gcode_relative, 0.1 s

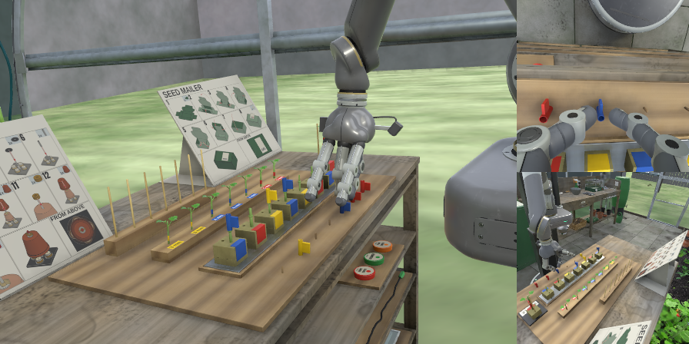R 471 -182 58, 3 13 -99, -18 98 12, 13, tips 0 -19 176, 30 125 157, 0 17 178, -30 125 157. Camera -17 679 381, 62 -74 -26, -78 -62 -8

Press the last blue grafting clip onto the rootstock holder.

G91 G1 X0.3 Y0.4 Z-5.6 A0.0 B0.0 C0.0 S13.4
